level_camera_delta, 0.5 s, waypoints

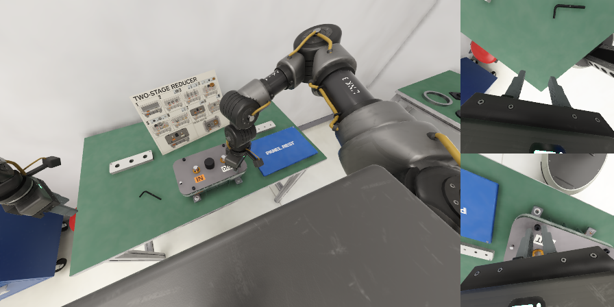R 29 547 310, 0 100 0, -52 0 -86, 18. L -496 474 133, 1 100 0, 81 0 -58, 48. Base. Camera 667, 0 82 57, 100 0 0

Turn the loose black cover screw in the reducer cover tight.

R546438519500500500516 L500501500500499501500 B500500500
